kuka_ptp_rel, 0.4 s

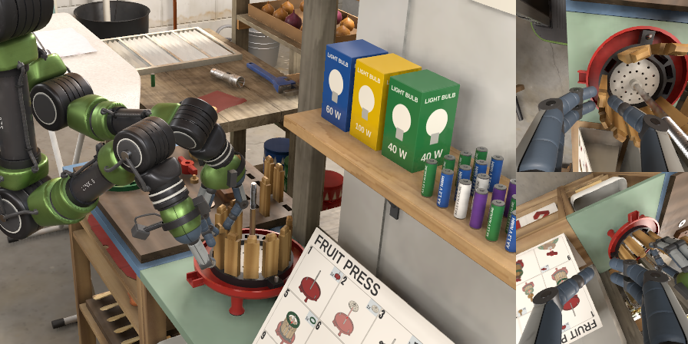R joints 58 -6 137 0 -100 -127, 330 -478 1031, 48 22 -85, 13 94 31, 22, tips 0 -20 145, 12 19 147, -12 19 146. L joints -61 37 66 -32 -86 -118, 433 -302 964, -6 -1 -100, 100 7 -6, 16, tips 0 17 145, 12 -16 146, -12 -16 146. Torso joints 681. Base. Camera -115 -1528 1773, 41 79 -46, 90 -44 3

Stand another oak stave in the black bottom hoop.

R: PTP_REL {A1 -0.11, A2 -0.02, A3 0.07, A4 -0.08, A5 -0.04, A6 0.06}
R: GRIP(21.5)
L: PTP_REL {A1 4.32, A2 -6.39, A3 17.27, A4 1.33, A5 -7.16, A6 -9.10}
L: GRIP(21.6)
L: SET_thumb({thumb_x 0.0, thumb_y 2.3, thumb_z 0.0})
L: SET_index({index_x 0.0, index_y -1.2, index_z 0.0})
L: SET_middle({middle_x 0.0, middle_y -1.0, middle_z -0.1})
